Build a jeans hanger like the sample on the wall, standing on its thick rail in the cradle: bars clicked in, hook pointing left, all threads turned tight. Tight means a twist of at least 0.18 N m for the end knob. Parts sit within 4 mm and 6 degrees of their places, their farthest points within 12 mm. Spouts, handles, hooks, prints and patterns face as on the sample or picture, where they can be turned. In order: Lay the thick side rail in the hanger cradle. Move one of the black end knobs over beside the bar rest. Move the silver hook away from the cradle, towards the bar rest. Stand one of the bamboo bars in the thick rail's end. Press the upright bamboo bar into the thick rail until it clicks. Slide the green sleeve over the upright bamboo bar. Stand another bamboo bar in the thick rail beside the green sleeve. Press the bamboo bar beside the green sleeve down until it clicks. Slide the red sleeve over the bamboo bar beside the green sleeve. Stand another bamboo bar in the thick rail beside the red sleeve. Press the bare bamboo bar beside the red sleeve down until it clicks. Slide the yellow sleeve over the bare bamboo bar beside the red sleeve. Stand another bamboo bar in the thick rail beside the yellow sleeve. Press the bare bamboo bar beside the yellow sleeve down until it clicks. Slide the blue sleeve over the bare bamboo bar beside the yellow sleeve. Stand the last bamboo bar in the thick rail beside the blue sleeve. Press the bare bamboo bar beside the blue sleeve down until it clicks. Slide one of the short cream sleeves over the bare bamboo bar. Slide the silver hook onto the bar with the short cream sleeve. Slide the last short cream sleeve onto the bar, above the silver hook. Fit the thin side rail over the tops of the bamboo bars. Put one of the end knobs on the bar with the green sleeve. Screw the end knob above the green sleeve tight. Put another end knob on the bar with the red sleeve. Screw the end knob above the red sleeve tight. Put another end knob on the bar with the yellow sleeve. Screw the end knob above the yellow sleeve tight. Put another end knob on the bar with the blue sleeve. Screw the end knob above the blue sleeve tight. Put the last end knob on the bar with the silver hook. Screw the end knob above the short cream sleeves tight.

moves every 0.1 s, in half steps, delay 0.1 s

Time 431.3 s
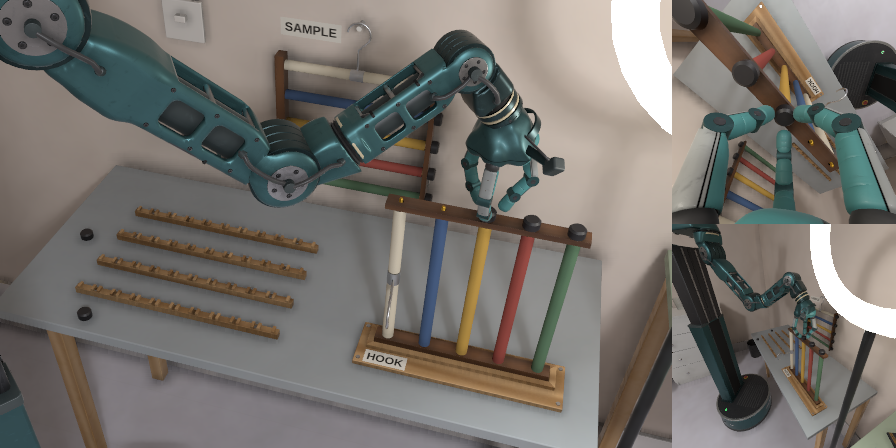C540 R562670468500600500400500490026t500479653i518511653m482510652e487640447

R498508501t500505500i496497500m504498500
R498514501
Rt500505500i495497500m504497500
R500504500498508501500t500501500i499499500m501500500
R500506500499544503500t500506497i493496496m507496496
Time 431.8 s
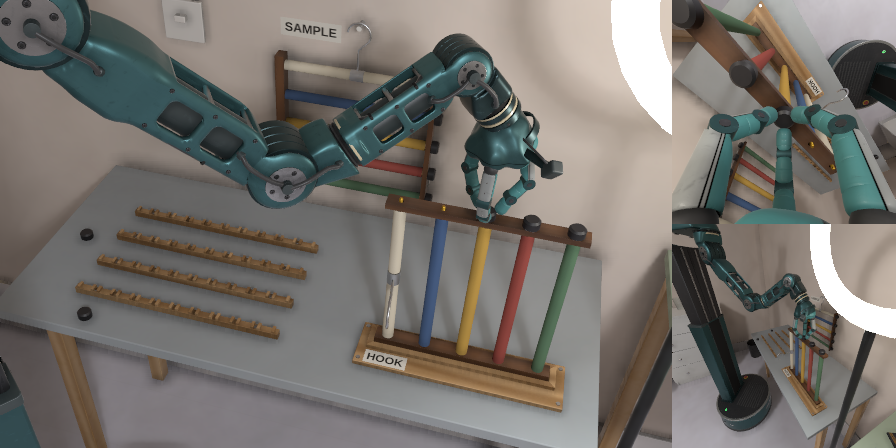C540 R561672468500600500400500492019t500483653i515509653m484509653e486640448

R500506500501584502500i492496496
R499506503500608500500
R499504503498612501500
R501504502498612501500
R500504500498614501500
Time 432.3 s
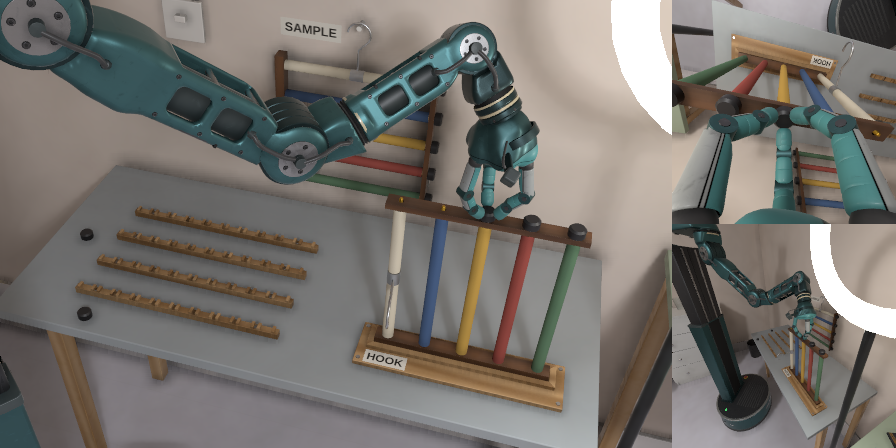C540 R561672468500600501428499570017t500483652i515508652m486508652e491633455

R500504500498614501500
R500504500498606501500
R500504500498570501500
hold
hold
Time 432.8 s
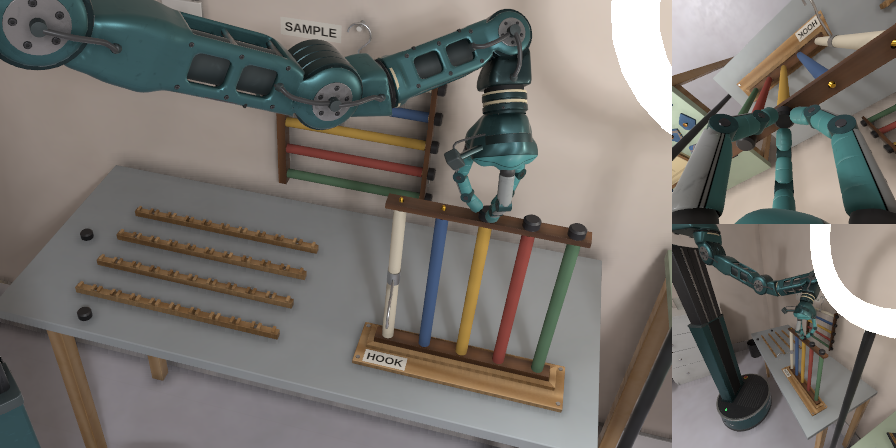C540 R561672468500600500490500600017t500484652i515508652m486508652e499618459

hold
R500492500t500503499i496498498m503498499
R500484500500494500500t500501500i499500500m501500500
R501486502500458500500t500499500i502501500m499501500
R498496501500416500500t500494501i506503501m495503501
R497500499500394500500
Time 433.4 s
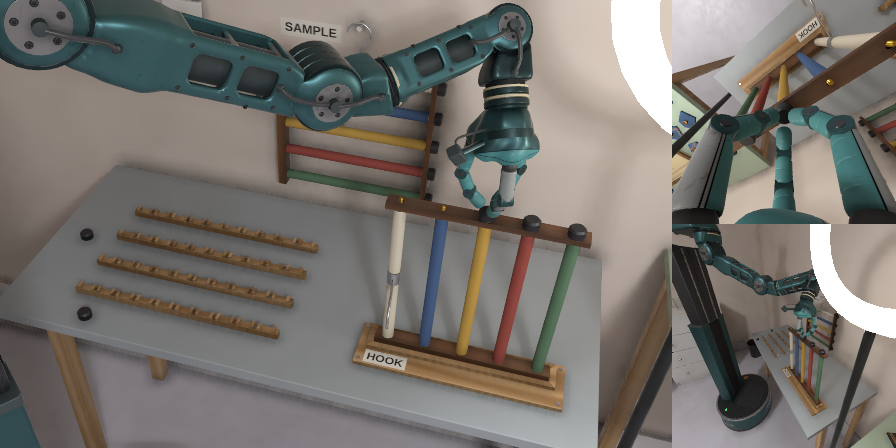C540 R562670468500600500472500596016t500484652i514508652m486508651e496624458

R497498499500388500500
R499498498500388500500t500498500m498501500
R501502497500388500500m499501500
R501506497500390500500
R501506497502396499500
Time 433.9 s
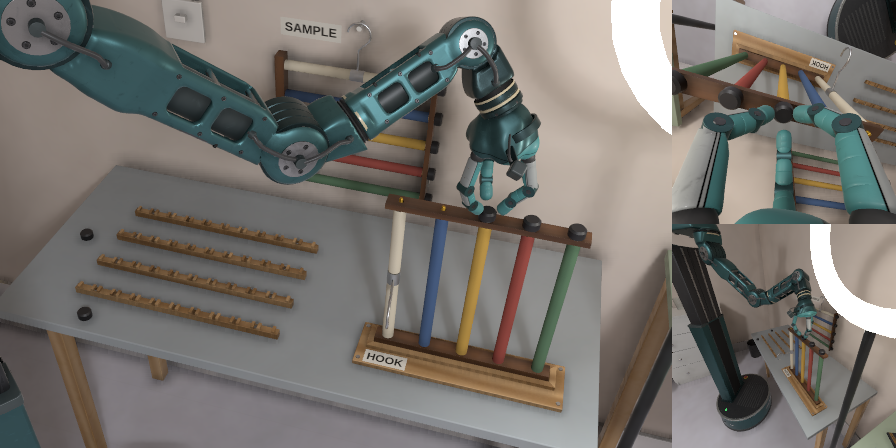C540 R561670468499600500408499539026t500479653i518510652m482510652e488636452

R501504497501434497500
R500502500501472497500
hold
hold
R500506500t500503500i498499500m502499500
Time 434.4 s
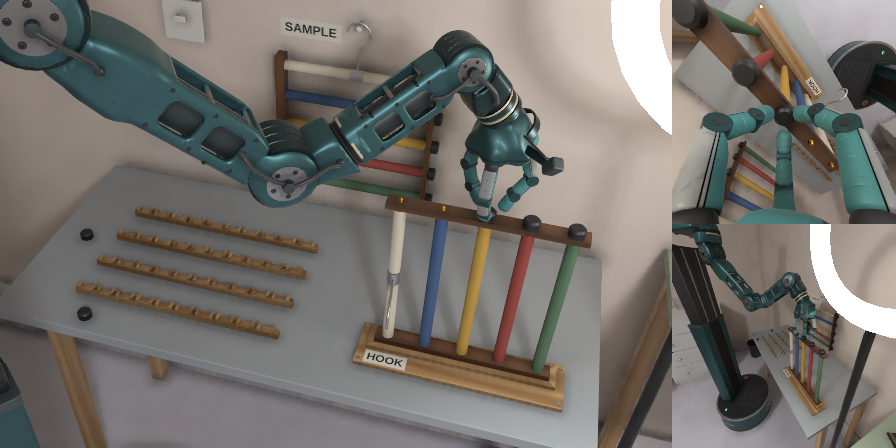C540 R561671468501600500401501490026t500478652i518510652m482511652e486640448

R499512498t500505500i496498500m504498500
R497510499499502503500t500505500
R498504501501510502500t500505500i501500500m504498500
R498504501501544502500t500503498i496498498m503498498
R498504501498582501500t500505497i492495496m506496497
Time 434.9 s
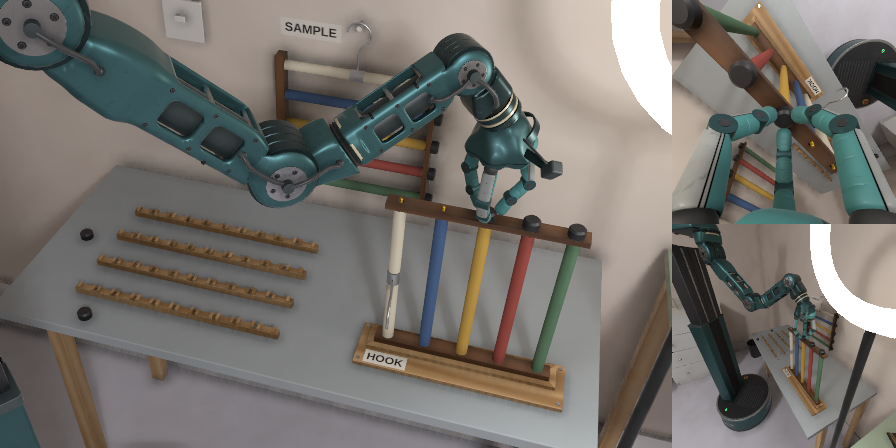C540 R561672468500600501400500496020t500483653i517510652m485509653e486640448

R499504503498606501500
R499504503498612501500i493496497
R499504503500612500500i494497497
R499504503498614501500
R498504501498614501500
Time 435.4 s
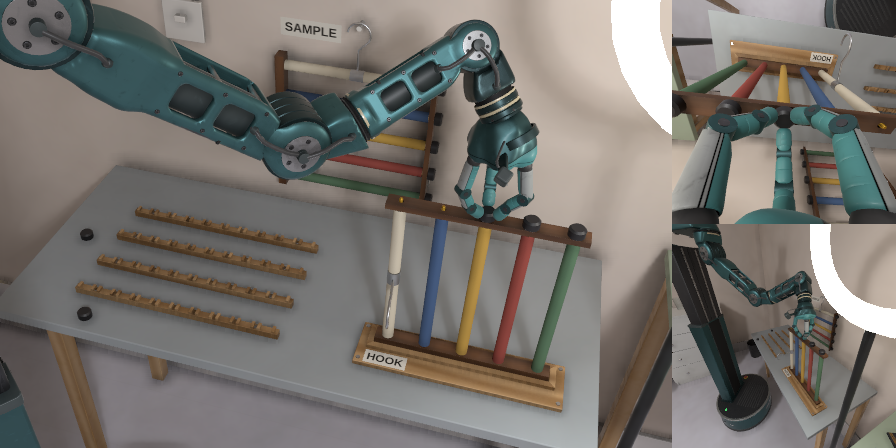C540 R561672468500600501428499570018t500483652i515509652m485508652e491633455

R498502501498606501500
R497502499498568501500
hold
hold
Ri495497498
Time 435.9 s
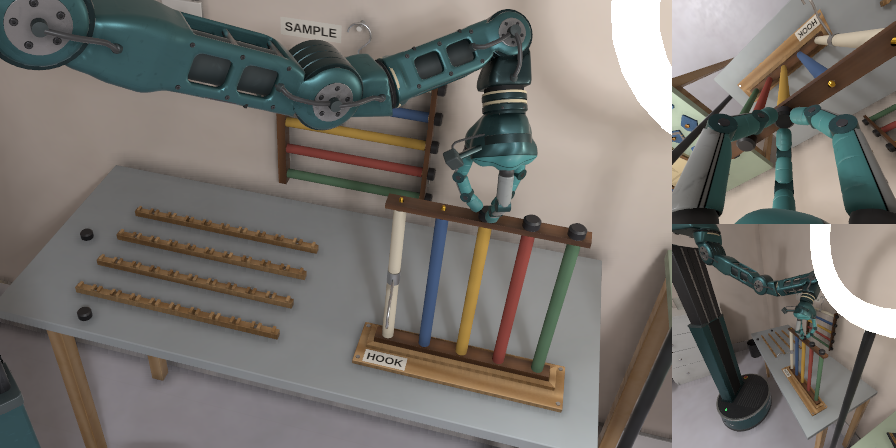C540 R561672468500600500490500600017t500483652i515508651m485509652e499618459

R498500501t500504499i496497499m504498498
R499492503t500501499i499499499m501499499
R499484503501494502500t500499500i501500500m499500500
R501486502500458500500t500498500i502501500m498501500
R500494500500416500500t500496501i504502501m496502501
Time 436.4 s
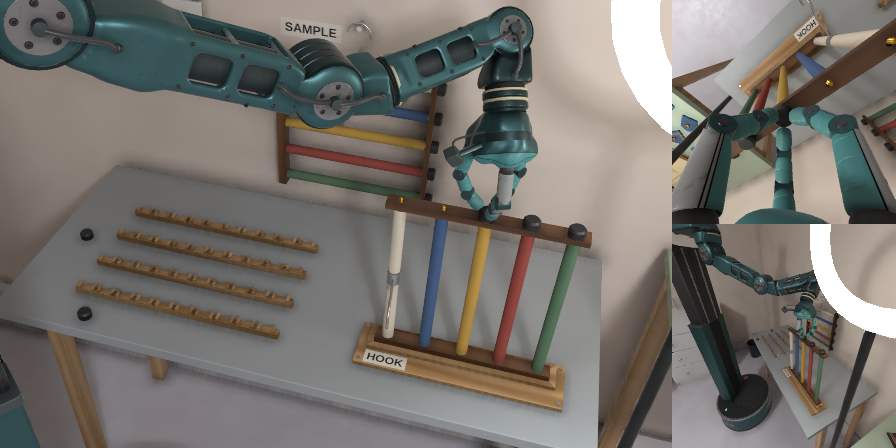C540 R561671468500600500489500599016t500484652i514508651m486508651e499618459

R497498499500394500500
R499498498502390499500t500497501i502501501
R499500498500388500500t500498500i502501500
R499502498499388498500t500499500i501501500
R501504497499390498500
